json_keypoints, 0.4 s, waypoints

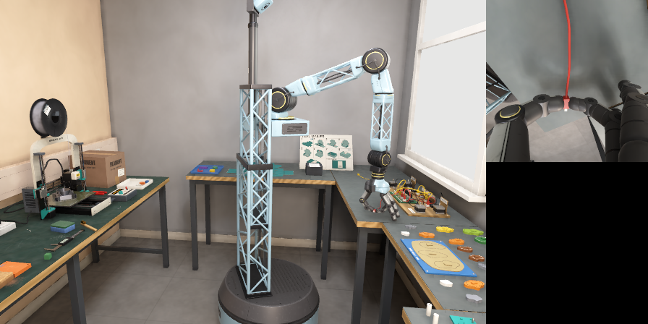R 463 -330 25, 0 -1 -100, 66 -75 1, 5, tips 0 -16 157, 30 100 174, 0 12 159, -30 100 175. Base. Camera -506 -1774 635, 19 96 -21, 98 -19 0
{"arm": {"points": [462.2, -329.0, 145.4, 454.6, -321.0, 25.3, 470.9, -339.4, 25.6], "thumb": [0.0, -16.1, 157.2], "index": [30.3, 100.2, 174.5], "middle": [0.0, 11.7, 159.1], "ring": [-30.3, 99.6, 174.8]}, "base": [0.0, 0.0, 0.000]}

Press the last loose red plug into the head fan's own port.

{"arm": {"points": [398.2, -291.6, 169.6, 400.0, -283.7, 49.4, 407.7, -302.1, 50.0], "thumb": [0.0, -9.5, 153.3], "index": [30.3, 99.6, 174.8], "middle": [0.0, 2.4, 154.2], "ring": [-30.3, 99.3, 175.0]}}
